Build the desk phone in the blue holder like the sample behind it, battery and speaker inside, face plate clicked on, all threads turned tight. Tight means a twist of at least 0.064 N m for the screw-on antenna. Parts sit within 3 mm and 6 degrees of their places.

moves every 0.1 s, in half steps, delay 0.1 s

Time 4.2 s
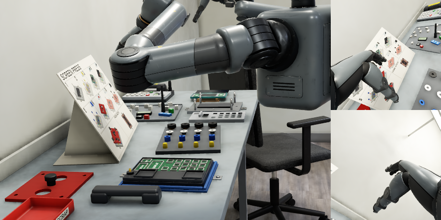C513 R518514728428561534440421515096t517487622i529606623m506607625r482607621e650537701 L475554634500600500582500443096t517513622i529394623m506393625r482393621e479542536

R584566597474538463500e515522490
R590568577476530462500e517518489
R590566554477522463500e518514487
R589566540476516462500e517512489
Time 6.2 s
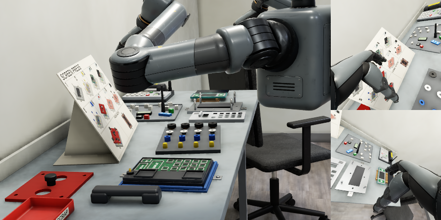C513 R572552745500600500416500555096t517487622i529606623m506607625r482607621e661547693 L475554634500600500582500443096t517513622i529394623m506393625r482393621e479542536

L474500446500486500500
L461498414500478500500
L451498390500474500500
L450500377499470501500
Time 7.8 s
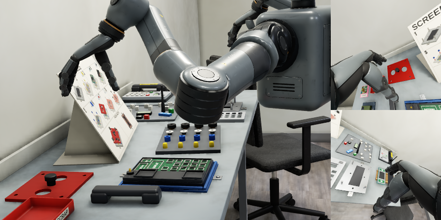C513 R572552745500600500416500555096t517487622i529606623m506607625r482607621e661547693 L452553550500600500599500513096t517513622i529394623m506393625r482393621e515548484

L503500368499466499500e577510464
L509502366497466500500e576508471
L512500366497468500500e573510477
L517500366499468499500e564522487
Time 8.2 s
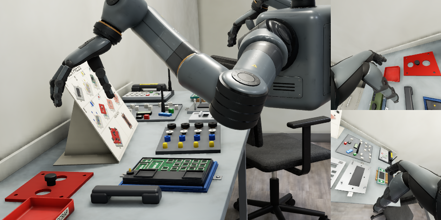C513 R572552745500600500416500555096t517487622i529606623m506607625r482607621e661547693 L452553522500600500593500536096t517513622i529394623m506393625r482393621e532550476

L519500384499472499500e551524494
L516502415497478500500e537518497
L509502448499486501500e524510498
L505502477e511504500
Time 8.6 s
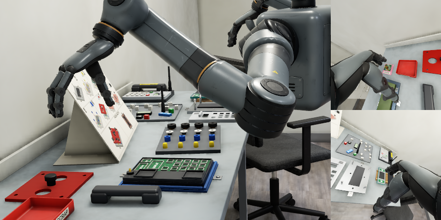C513 R572552745500600500416500555096t517487622i529606623m506607625r482607621e661547693 L456553500500600500586500552096t517513622i529394623m506393625r482393621e543554474

L501500496499498499500
hold
hold
B502500496
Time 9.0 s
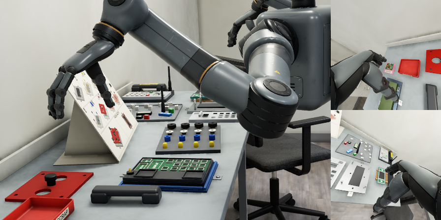C513 R572552745500600500416500555096t517487622i529606623m506607625r482607621e661547693 L456553499500600499585500553096t517513622i529394623m506393625r482393621e544554474

B509500483
B519499465
R499504504 L494502506 B528499447
R497506509 L492502511 B534498438
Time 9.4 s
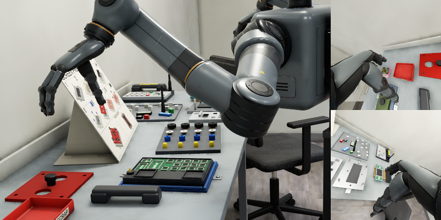C513 R579551749500600500420499560096t517487622i529606623m506607625r482607621e663547692 L447553511500600500588500547096t517513622i529394623m506393625r482393621e537554479

B536498435
R503500503500502500500 B535498436
B530498445
B523499458
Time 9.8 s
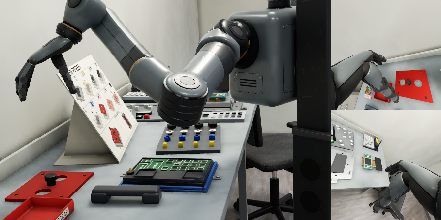C513 R600552761500600500433500575096t517487622i529606623m506607625r482607621e671547687 L425554552500600499595500530096t517513622i529394623m506393625r482393621e507554502

R500498497 B514499476
L504500493 B505500495
R499496493 L504500490 B500500509
B499500520
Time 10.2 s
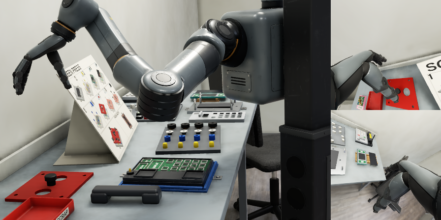C513 R607553764500600500438500579096t517487622i529606623m506607625r482607621e675547685 L420554566500600499597500524096t517513622i529394623m506393625r482393621e495554515

B500500530
R496500504500498500500 L497500500 B500500539
B500500548
R497500500 B500500556
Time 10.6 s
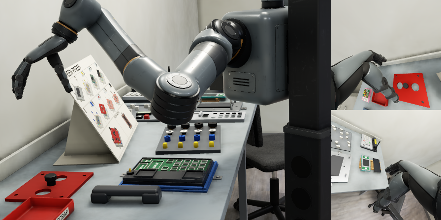C513 R591552765500600500431500572096t517487622i529606623m506607625r482607621e668547692 L424554550500600499594500533096t517513622i529394623m506393625r482393621e503554508

L501500496 B500500563
B500500570
R499500499 B500500575
R497500500 L500500500 B500500579
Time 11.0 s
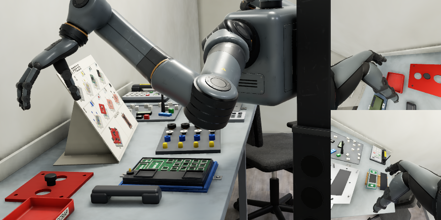C513 R559552764500600500418500557096t517487622i529606623m506607625r482607621e649547706 L436554520500600499586500550096t517513622i529394623m506393625r482393621e520554495

B500500581
B500500582
B500500582
B500500580
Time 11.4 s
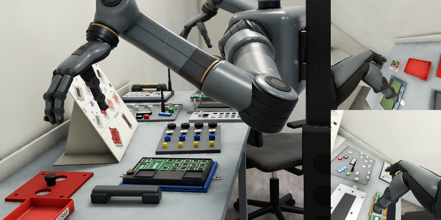C513 R520552753500600500407500536096t517487622i529606623m506607625r482607621e621547719 L458554488501600499572500570096t517513622i529394623m506393625r482393621e546554483

B500500576
B500500571
B500500565
R501500501 B500500558
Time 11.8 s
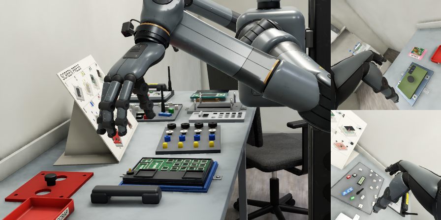C513 R487552736500600500401500515096t517487622i529606623m506607625r482607621e593547725 L485554463501600500555500584096t517513622i529394623m506393625r482393621e573554478

B500500551
R501500501 L499500501 B500500541
R501500501 B500500531
B500500521
